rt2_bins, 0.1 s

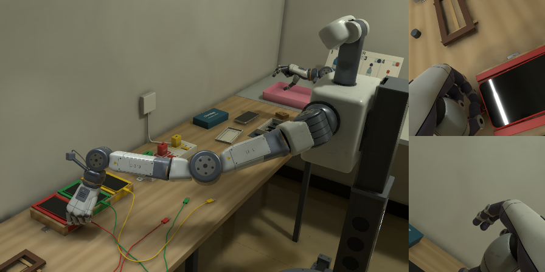R 458 -520 222, 70 11 -70, 70 10 71, 69, tips 15 5 124, 23 88 126, 6 89 125, -10 40 66, -22 40 59. L 633 647 34, 17 -21 -96, 8 -97 22, 0, tips 17 -44 102, 19 -53 108, 7 -45 62, -11 -43 56, -22 -42 51. Base. Camera -246 1421 894, 45 -78 -44, -85 -52 5

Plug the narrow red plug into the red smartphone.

0 128 128 128 128 128 128 73 128 128 128 128 128 128 128 128 128 128 128 128 128 128 128 128 129 128 128 128 128 255 128 128 128 128 128 128 128 128 128 128 128 128 128 128 128 128 128 128
